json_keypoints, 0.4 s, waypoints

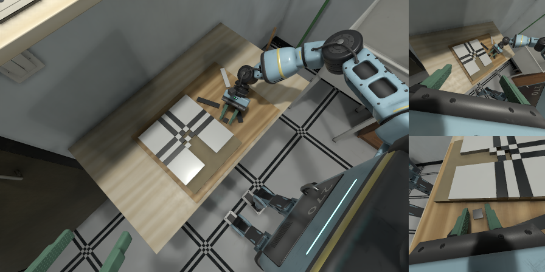R 465 -177 30, -15 74 -65, 98 21 0, 36. L 389 314 456, 38 -64 -67, -70 -67 25, 110. Base. Camera 294 136 806, 23 -23 -95, -73 -68 -1
{"right": {"points": [483.2, -266.2, 108.0, 437.5, -183.0, 29.4, 492.0, -171.5, 29.6]}, "left": {"points": [344.0, 391.1, 536.4, 343.8, 270.6, 472.1, 434.7, 357.8, 439.9]}, "base": [0.0, 0.0, 0.000]}

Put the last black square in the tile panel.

{"right": {"points": [482.8, -264.9, 105.0, 448.2, -179.8, 26.1, 480.5, -173.0, 26.2]}, "left": {"points": [343.7, 391.1, 536.7, 343.5, 270.7, 472.5, 434.4, 357.9, 440.3]}, "base": [-0.2, -0.1, 0.000]}
